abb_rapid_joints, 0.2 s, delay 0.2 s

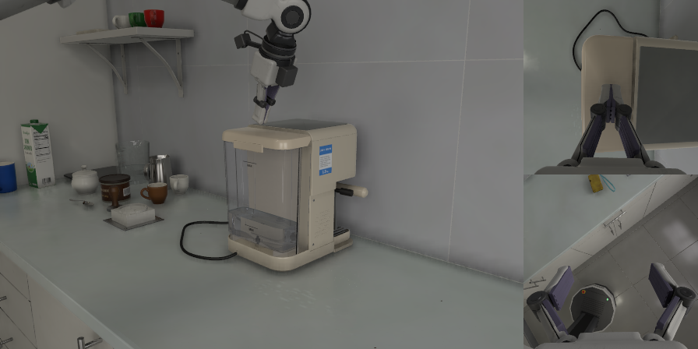R joints 170 6 94 14 -46 155, 591 -234 544, 51 25 -82, 29 -95 -11, 96. L joints 131 40 53 -54 -80 -56, 527 705 309, -28 37 -88, 65 75 11, 0. Torso joints 744. Camera 631 -225 403, -11 97 -23, 99 11 -1
T_ROB_R: MoveAbsJ [170.0,6.3,93.5,13.6,-46.3,155.2], vmax, fine, tool0;
T_ROB_R: g_MoveTo 96.0;
T_ROB_L: MoveAbsJ [131.1,39.5,53.4,-53.5,-80.2,-55.9], vmax, fine, tool0;
T_ROB_L: g_MoveTo 0.0;
Set_torso [744.2];

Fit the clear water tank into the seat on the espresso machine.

T_ROB_L: MoveAbsJ [130.7,39.5,52.9,-53.3,-80.3,-56.3], vmax, fine, tool0;
